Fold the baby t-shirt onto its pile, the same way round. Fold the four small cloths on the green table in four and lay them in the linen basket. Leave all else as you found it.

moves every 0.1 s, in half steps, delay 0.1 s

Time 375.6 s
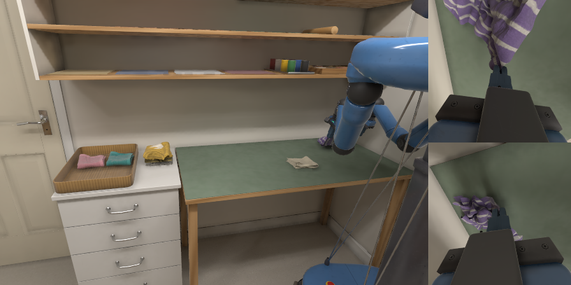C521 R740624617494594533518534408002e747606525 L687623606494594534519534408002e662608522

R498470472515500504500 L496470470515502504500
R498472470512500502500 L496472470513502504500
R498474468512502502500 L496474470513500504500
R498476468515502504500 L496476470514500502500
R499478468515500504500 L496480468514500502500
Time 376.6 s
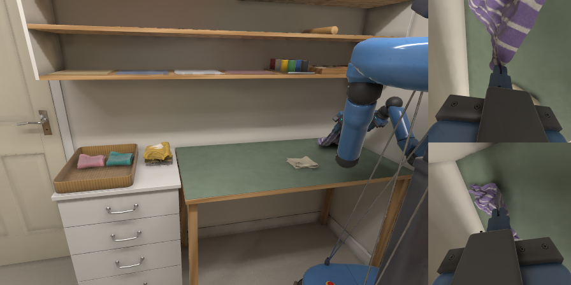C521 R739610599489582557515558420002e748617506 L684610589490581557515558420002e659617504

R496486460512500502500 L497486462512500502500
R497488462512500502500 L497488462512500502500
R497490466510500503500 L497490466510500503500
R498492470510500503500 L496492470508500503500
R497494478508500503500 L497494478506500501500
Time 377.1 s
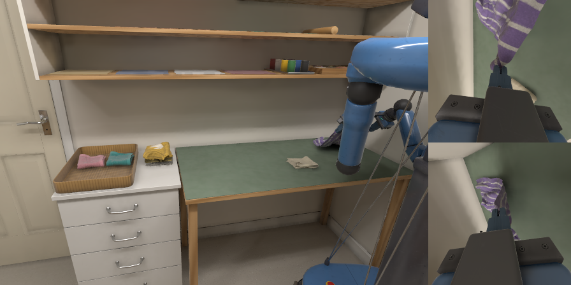C521 R738607589488574566513567427002e748621493 L683607579488574566514567427002e655620495

R498496484504500501500 L498496484504500501500
R499498492
L500500498
hold
L500500500502500500500
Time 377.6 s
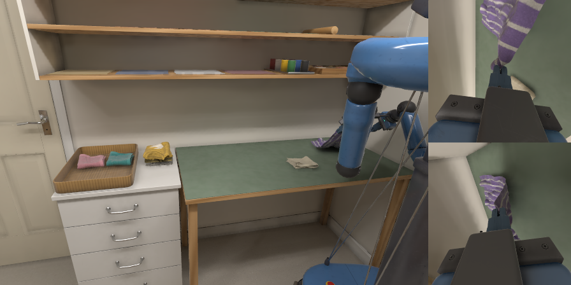C521 R737606586487572568513569429002e748621491 L682606576488572568513569429002e655621493

hold
R500498498502500500500
hold
hold
L496500499
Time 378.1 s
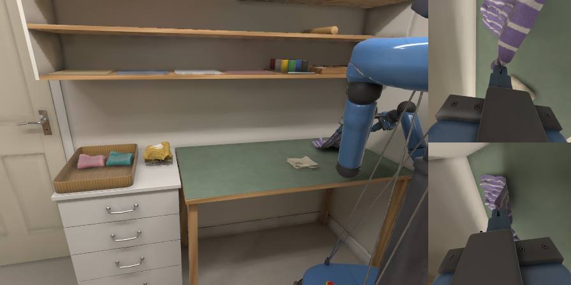C521 R737606586487572568513570429002e748621490 L682606576488572568513570429002e654621492

L490500497
L483500496
L479498495
L479498495
L483500496
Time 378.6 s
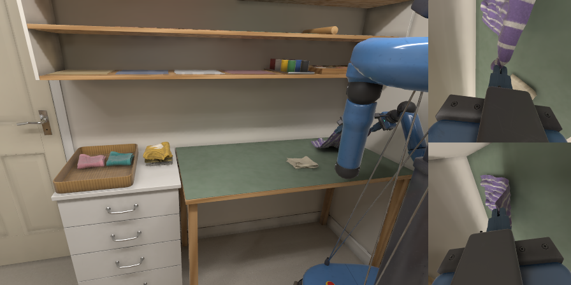C521 R737606586487572568513570429002e748621490 L678606575488572568513570429002e652621490

L488500498
L490500499
L494500499
hold
hold
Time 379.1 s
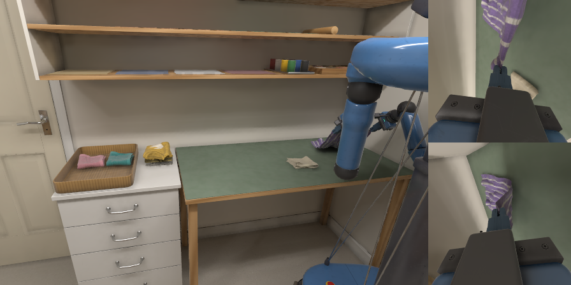C521 R737606586487572568513570429002e748621490 L676606575488572569513570429002e651622489

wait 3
R504496501 L498496500
R504486501e500486500 L498486500e500486502
R502474500e500472498 L498472498e500470500
R502460500e500462500 L498460498500498500500e500462502
R502450500e499458508 L498452498e505458507
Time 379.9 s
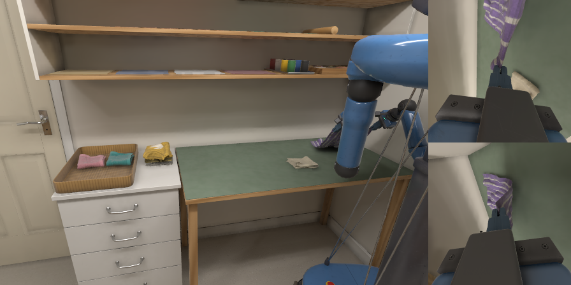C521 R737602586487572568513569429002e748616491 L676602575488572568513569429002e651616490

R502452500e499458508 L498452498e505458505
R502458502e500460502 L498458500e502460502
R502458502e500460502 L498458500e502460502
R504460499e500460500 L498462498e500460500
R504462499e500462498 L498464498e498462498
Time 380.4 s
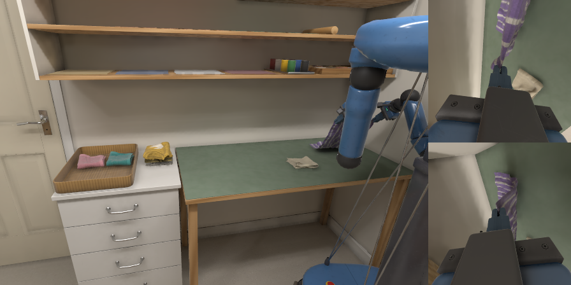C521 R737591586487572568513569429002e748607492 L676590575488572568514569429002e652607491

R502462500e500462500 L498462498e500462498
R502462502e500462500 L498462498e500462500
R502462502e500462500 L498462500e500462500
R502460502e500460500 L498462500e500460500
R502458500e500460500 L498460498e500460500
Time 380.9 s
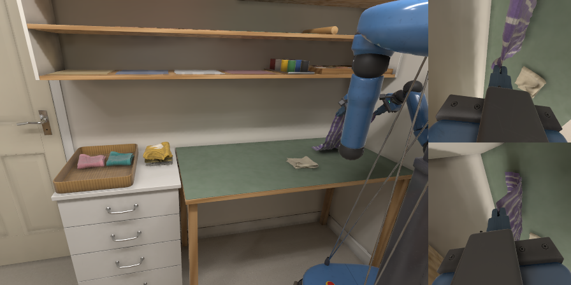C521 R737580586487572568513569429002e748596491 L676580575488572568514569429002e652597491

R502464500e501462496 L498466498e497462496
R502476500e500466488 L498478498e492466489
Re501482492 L498490498e495482493
Le500496498
hold
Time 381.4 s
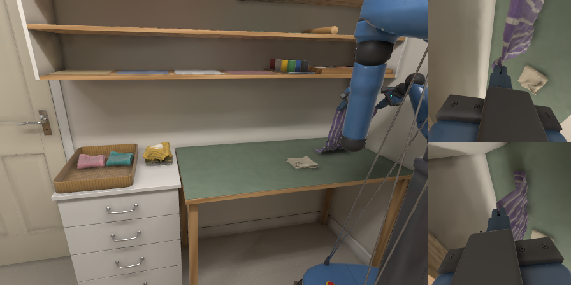C521 R737573586487572568513570429002e748587490 L676572575488572568514569429002e651588489

hold
hold
hold
hold
hold
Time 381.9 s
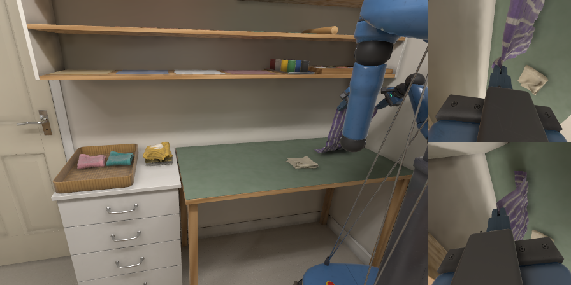C521 R737573586487572568513570429002e748588490 L676573575488572568514569429002e651588490

R504496497 L499496496
R505492493 L501494492
R506488487502500500500 L502490488502500502500
R506486483 L504486483
R504484483504502499500 L503484481502498502500
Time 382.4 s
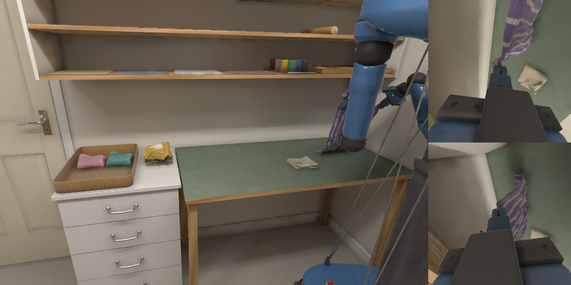C521 R737571583487571569513570430002e748588489 L677571572488571569513570430002e651588489

R504484483 L503484481502498502500
R504486483502500500500 L504486485502500502500
R504488487502500502500 L502488488
R503492492 L503492490
R503494494 L501494494502498500500
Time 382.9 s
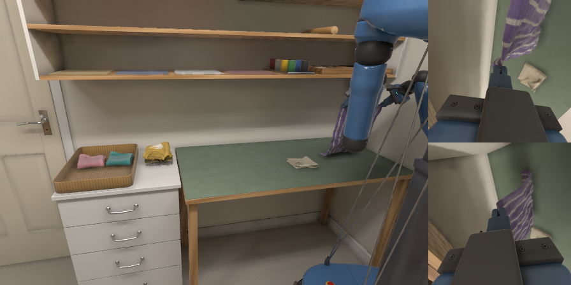C521 R738567580486570570512572431002e748588487 L678568568487570570512571431002e652588489

R501496496 L501496496
hold
hold
hold
hold
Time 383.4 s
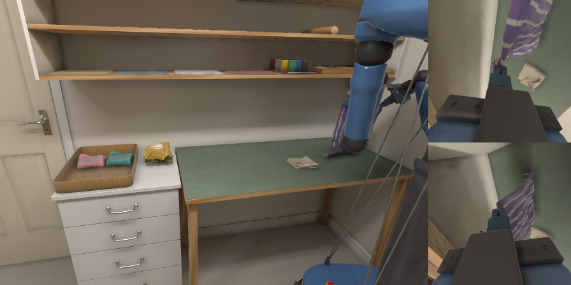C521 R738567579487570570512572431002e748588487 L678567568486570571513572432002e652588488

hold
hold
hold
hold
hold
R501506496 L499506496
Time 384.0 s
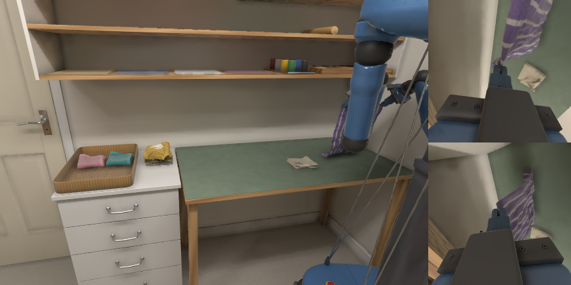C521 R738567579487570570512572431002e748588487 L678567568486570571513572432002e652588488

R503512492498500498500 L501512492498500500500
R504520487 L502520486496500501500
R504526483496500499500 L504526483494500499500
R503528481494500499500 L503528481494500499500
R503528481494500499500 L503530481494500499500
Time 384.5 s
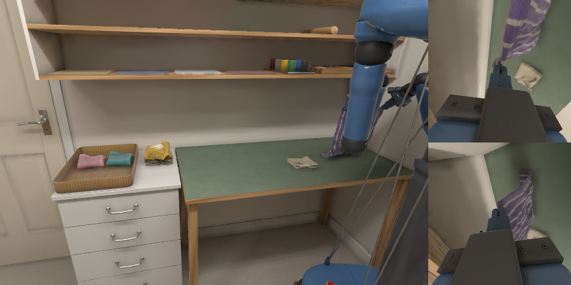C521 R739572576487572568513570429002e749589481 L679572565487572568513569429002e649589485

R503530481494500499500 L503530481494500499500
R504528483496500499500 L503528481494500499500
R504528483496500499500 L504528483496500499500
R505528481494502499500 L504528483496500499500
R505528481494502499500 L503530481494500499500
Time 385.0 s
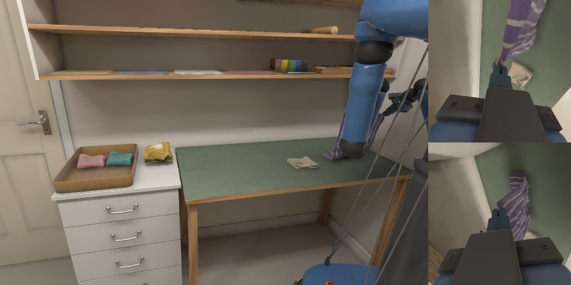C521 R740581571488576564514565426002e749589473 L680581560487576564514566426002e644589479

R503530481496500499500 L503528481494500499500
R504530483496500499500 L503528481496500499500
R503528481494500499500 L503528481496500499500
R503528481494500499500 L501530482494500499500
R504528483496500499500 L501530482494500499500
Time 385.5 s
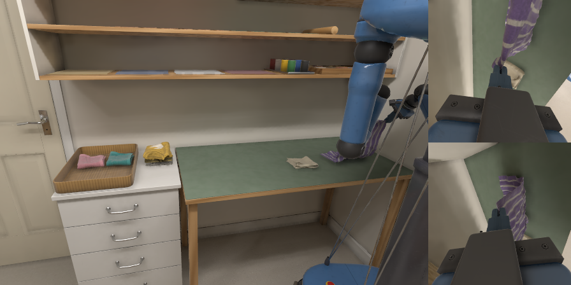C521 R741589566489579560514561422002e749589465 L681589555488579560515562423002e640589475

R504528483496500499500 L503530481494500499500
R503530481494500499500 L504528483494500499500
R504530483494500499500 L504528483494500499500
R504530483494500499500 L504530483494500499500
R504528483494500499500 L504530483494500499500
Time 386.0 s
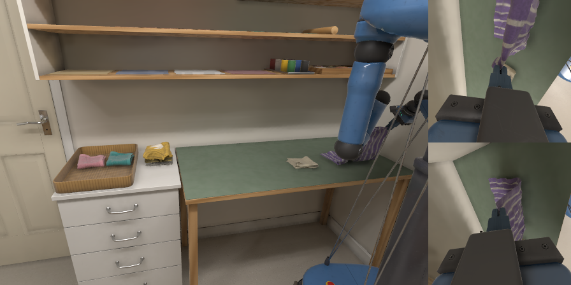C521 R741596562489582556515557419002e749588459 L681596550489582556515557419002e637589472

R504528483494500497500 L502528484494502499500
R504526485494500497500 L502526484494500499500
R502522488494500499500 L502522486494500499500
R503516490 L501516490
R501512494498500500500 L501512494
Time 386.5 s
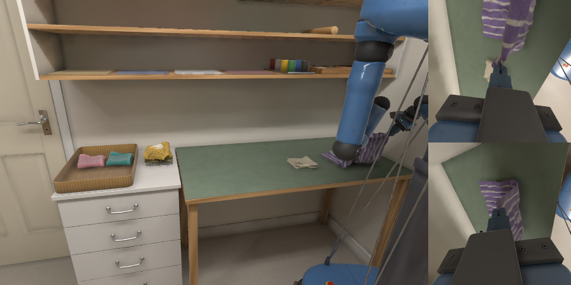C521 R742604557491585551516552416002e750587454 L682604546490585551516552416002e633589469

L500506498498500500500
hold
L500498500
hold
hold
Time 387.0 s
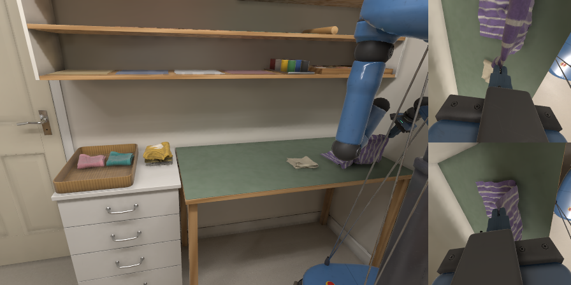C521 R742605557490586551516552416002e749587454 L682605545490586550515551416002e633589469

hold
R502504500498500498500 L501508494
R503506504 L503514492498498498500
R501508508 L503516494
R499512510498498498500 L502516498498498498500
R498516516495498497500 L501516506496498499500
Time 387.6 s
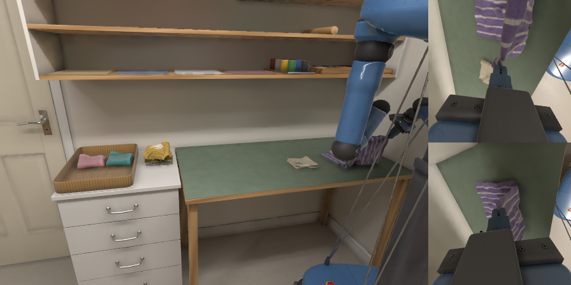C521 R743607558491586550516550415002e749588455 L683608544490586549517550415002e632588468

R499518522494498497500 L498518514494500499500
R498520531494498499500 L497518525494500497500
R497524535494500499500 L498518531494498497500
R495526537492500497500 L496520531492498497500
R495528535487498496500 L494524531488498498500
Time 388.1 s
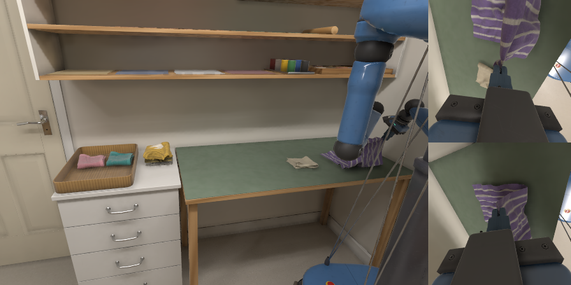C521 R742614567492590543519544412002e749589466 L682614551492590543519544412002e636589471

R497530535487498496500 L494528531486498498500
R495530535487498496500 L495530533487498496500
R495530535488500498500 L495530533487498496500
R497530533488500498500 L495530533488500498500
R497530533487498496500 L494528531488500498500
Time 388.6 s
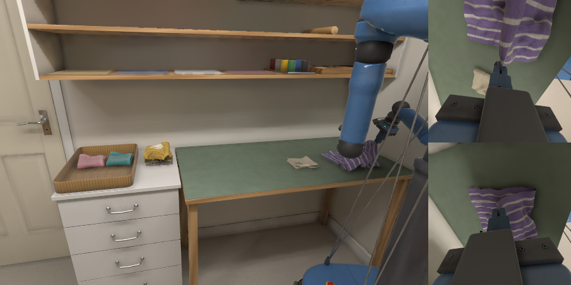C521 R740622575494594532521533408002e749589478 L681622559494595532522533408002e641589476

R496528531487498496500 L496528529488498498500
R496526529488500498500 L496526529488498498500
R496526529488500498500 L496526529487498496500
R496526529487498496500 L494526529485498496500
R496524529487498496500 L494526529486500498500
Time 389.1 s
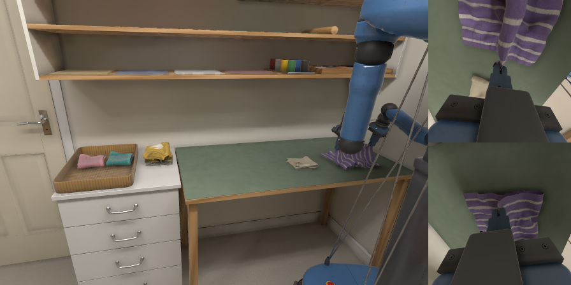C521 R739630584496598520522520405002e748587492 L680630567496598520523520405002e646589485

R498524529486498498500 L496526527488500498500
R498526527486500498500 L495524525488498498500
R497524525485500496500 L497524525485498496500
R497524525485498496500 L495524525485498496500
R496524527487498496500 L495524525486500498500
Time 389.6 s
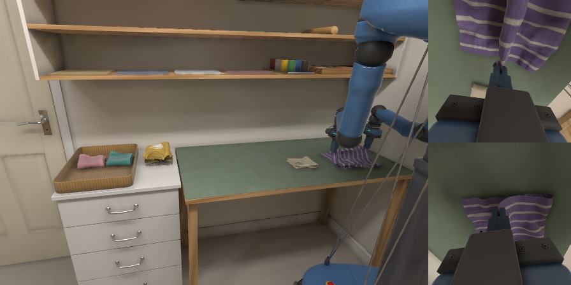C521 R739638592499600504524504403002e746581510 L679638576499600505525505403002e650586499

R497522525488500498500 L497522523486500498500
R498514512492500499500 L498514512
hold
R502498498 L500498498
R502496498
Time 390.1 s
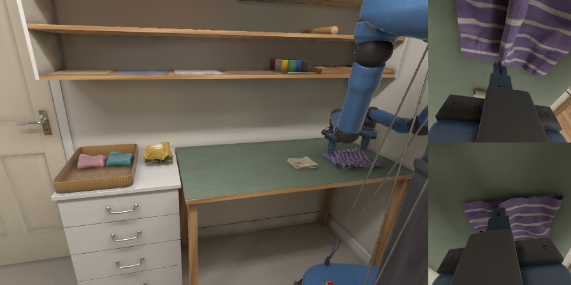C521 R738641596500600498525498403002e745577517 L679642579500600498525498403002e652584505

hold
hold
hold
hold
R500498500e500510500 Le500510502
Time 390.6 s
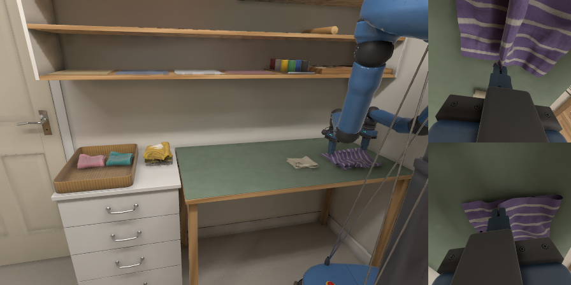C521 R738641595500600498525498403002e745577517 L679641579500600498525498403002e652584505

Re500522500 L500496498e500520502
Re500528500 Le501526504
Re500530500 Le501530504
Re500534500 Le501532506
Re500536502 Le501536506
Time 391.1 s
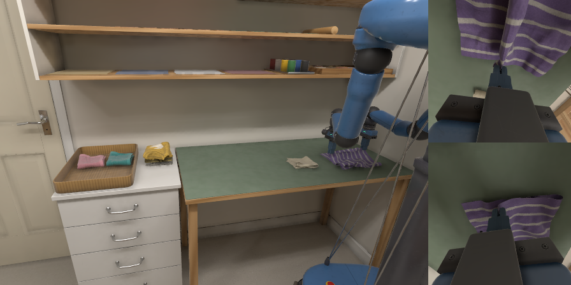C521 R738641595500600498525498403002e745583517 L679641579500600499525499403002e652590505

Re499538504 Le501536508
Re499538504 Le503536508
Re499534504 L500500500e503534510
Re499530506 Le503530508
Re499526506 Le501526508
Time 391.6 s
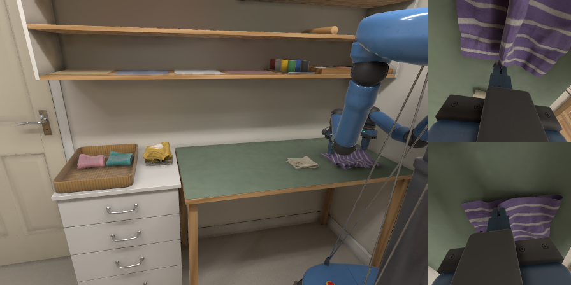C521 R738641595500600498525499403002e745593517 L679641579500600499525499403002e652600507

Re499520504 Le501520506
Re500514502 L500500498e501514504
Le500508502
hold
hold
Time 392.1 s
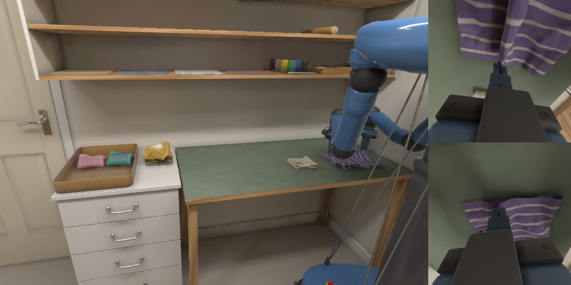C521 R738641595500600498525498403002e745598518 L679641579500600499525499403002e653605508

hold
R499510508496500499500 L497510510496500499500
R496516517492500497500 L495516521492500499500
R495518523492500497500 L495516525490498499500
R497516523492500497500 L495516525492498497500
R497512521492500499500 L495514521492500497500
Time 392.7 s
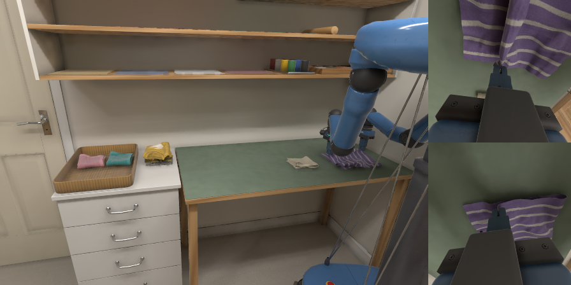C521 R737644599502600492525492403002e744594525 L678644583501600492526492404002e654602514

R497510519492500499500 L496510517492502499500
R497510519494500499500 L496508517492500499500
R496508517494500499500 L496508517494500497500
R496508517494500497500 L497508519494500497500
R496508517492500497500 L496508517494500499500
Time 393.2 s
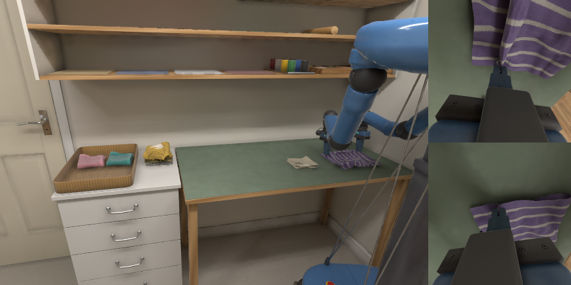C521 R736647604503599485524485404002e743586535 L677647589503599485525485404002e654598522

R498506516492500499500 L496506515492500499500
R498502514494500499500 L496504513494500499500
R499500508
L500500500498500500500
hold
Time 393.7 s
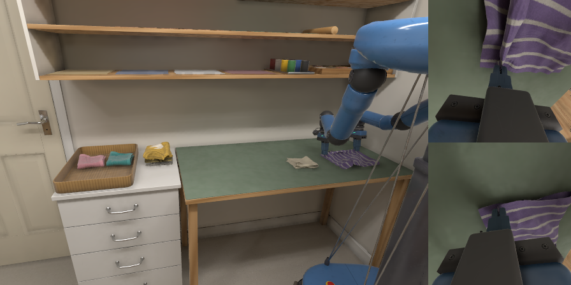C521 R736649608504598479524479405002e742579541 L677649592504598480525480405002e654595526

hold
hold
hold
R500502500499500504500 L498500500497498494500
R500502502497500506500 L496500503492498489500
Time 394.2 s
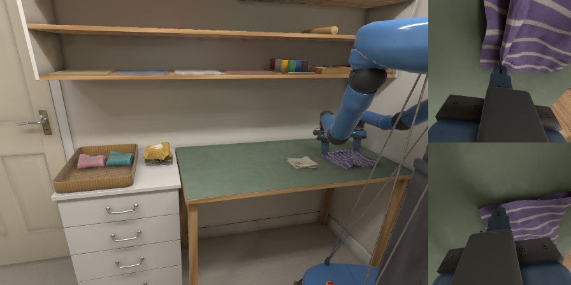C521 R736649608503598479525479405002e742579542 L677649592505598478525478406002e654595527

R500500502497500508500 L496500503490500487500
R502502502497502508500 L496500503492500487500
R502502502497502508500 L496502503492498487500
R502500502497500508500 L496502503490498487500
R502500502497500508500 L496500501490498487500
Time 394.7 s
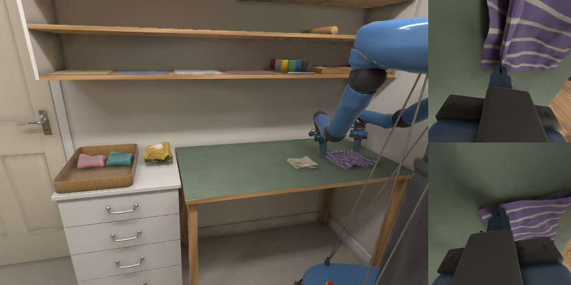C521 R736649608495597477525479406002e744576544 L676649593516594471523468408002e652592531

R504502501497502506500 L494500501492498487500
hold
R502500502500500500500
hold
R504498499
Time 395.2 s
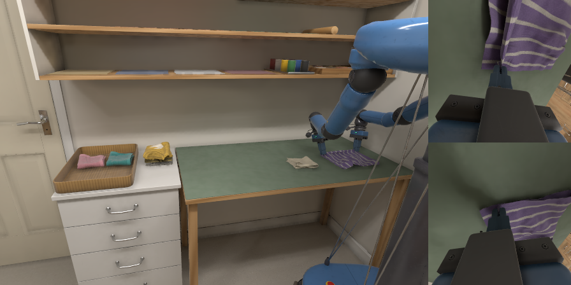C521 R736650609490596475526478406002e745573546 L676649593524591467521462410002e650590534

hold
hold
R502502502502500500510 L498504500498502500510
R500504502504500499515 L500506502498502502516
R500502500506500497500 L500504500503500506500
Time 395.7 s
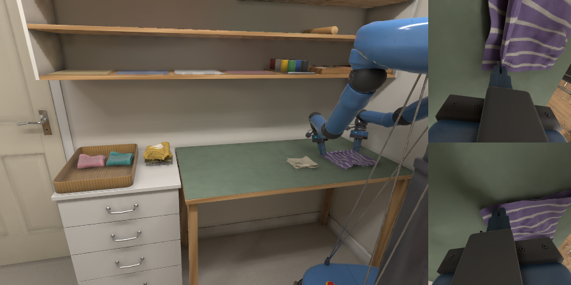C521 R735650609490597476526480406002e745575545 L676650594523591466521461410002e650589535

R500500500507500495500 L498500498505500509500
R500500498507500493500 L500498498506502511500
R500498500507500493500 L500498500508502511500
R499500504509498493500 L499500506508502513500
R495502511511498490500 L497502510508502515500
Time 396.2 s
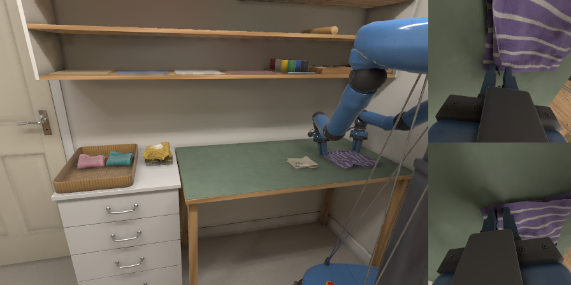C521 R736650609496599484525485404017e744580540 L676650594513595472523469408018e652591532

R494504515511500490500 L496502515510502515500
R495500519511500492500 L495502519514500514500
R495500521514500496500 L495502521518500512500
R495498519514500500503 L495500519519500507503
R495490519512500502500 L495490519517500504500
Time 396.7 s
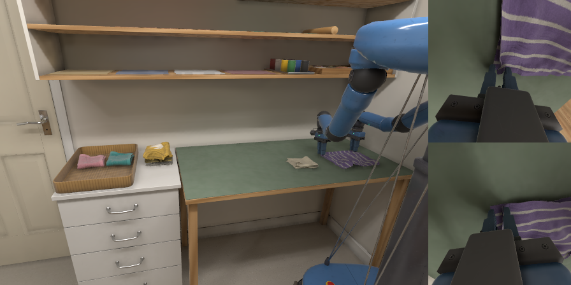C521 R734651615501600495525495403017e742582539 L674651599502599486525486404018e654593530

R495480519510500503506 L495480519514500502506
R496464515 L496464515510500503500
R497456508 L497454510
R499468504 L499468506
hold
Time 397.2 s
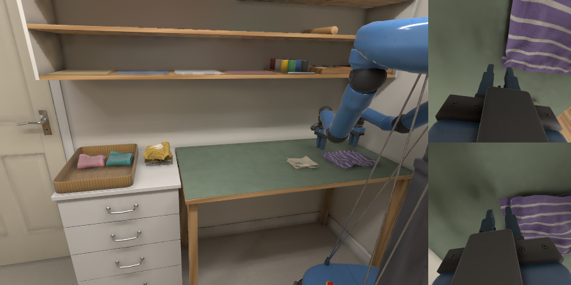C521 R733643618500600500525500403023e742582538 L674643603501600494525494404024e654593529

hold
hold
R505490489502492502503 L504492499500490500500
R511482478506484501500 L508484501500480502503
R512480472506482499500 L510482503500476502500
R512480470504482499500 L510482503500476502504
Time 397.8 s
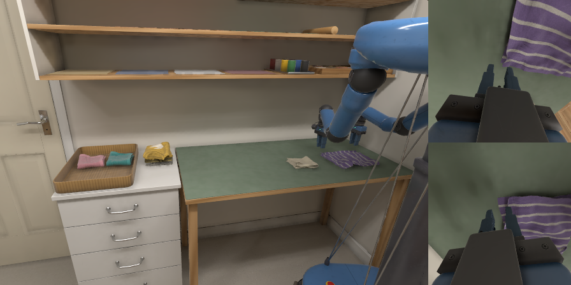C521 R735640615500600503532503405026e743588533 L674640603501600493535493407024e655592530

R512484470504482501500 L510484503502478502500
R510486470506482501503 L510488503502478502500
R506488471506482499500 L512492500500476502500
R504492469504482499500 L512492502500476502503
R503496467504476499500 L512494502500474502500
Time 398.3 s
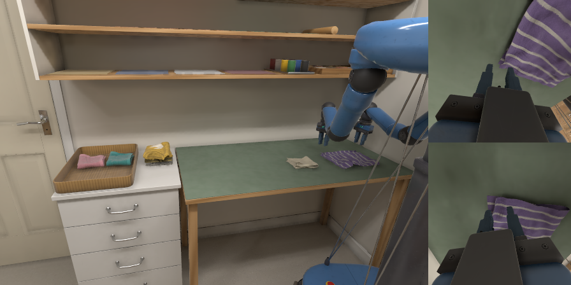C521 R737636608499600508547507412029e744594525 L677637604500600495553495416028e656591531

R503498467504470497500 L514496502500472500500
R501498465503470495500 L517496504498472500500
R501498464503470495503 L517496504498472502500
R501498464504468497500 L517496504500472502500
R501498462504468497504 L516498502500472502503
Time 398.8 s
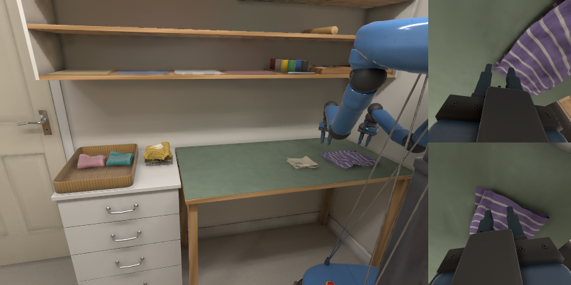C521 R737635597499599512571509430029e745601513 L682636605500600494576496435031e659589533

R501498462503468495500 L519496503500472502500
R499498462503468495500 L521496503500470502500
R499498462501468496500 L521498503498470500500
R498500460502468498500 L521498503498472500500
R498500460504470497500 L521498503500472502500
